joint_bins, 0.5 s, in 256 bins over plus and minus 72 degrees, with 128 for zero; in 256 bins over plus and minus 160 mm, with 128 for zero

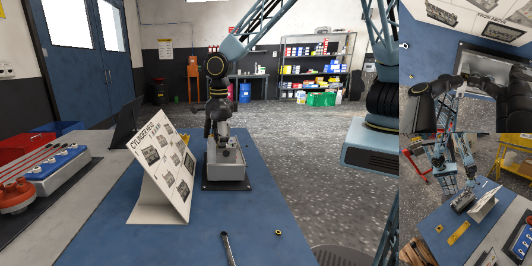R joints -65 30 -35 112 24 45 60, 538 358 172, 0 0 -100, 73 -69 0, 6, tips 0 -16 158, 30 108 170, 0 13 160, -30 106 171. Torso joints 548. Base. Camera 149 944 465, 60 -73 -33, -78 -62 -3

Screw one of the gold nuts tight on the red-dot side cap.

112 136 105 128 147 134 203 0 128 128 128 128 128 128 128 128 128 128 128 128 128 128 128 128
